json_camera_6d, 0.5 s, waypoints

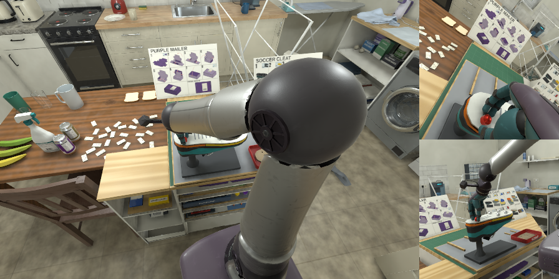R -96 -4 717, 1 66 75, 1 -75 66, 21, tips 15 29 124, 23 65 125, 7 65 126, -10 41 65, -22 39 59. Base. Camera 770, 0 -65 -76
{"arm": {"position": [-0.096, -0.004, 0.717], "rotation": [-1.000, -0.003, 0.015, 0.012, -0.747, 0.664], "gripper": 0.021, "thumb": [0.015, 0.029, 0.124], "index": [0.023, 0.065, 0.125], "middle": [0.007, 0.065, 0.126], "ring": [-0.010, 0.041, 0.065], "little": [-0.022, 0.039, 0.059]}, "base": [0.000, 0.000, 0.000]}

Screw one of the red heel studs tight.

{"arm": {"position": [-0.095, -0.006, 0.718], "rotation": [-0.779, 0.476, -0.409, -0.628, -0.587, 0.511], "gripper": 0.021, "thumb": [0.015, 0.029, 0.124], "index": [0.023, 0.065, 0.125], "middle": [0.007, 0.065, 0.126], "ring": [-0.010, 0.040, 0.066], "little": [-0.021, 0.039, 0.059]}, "base": [0.000, 0.000, 0.000]}
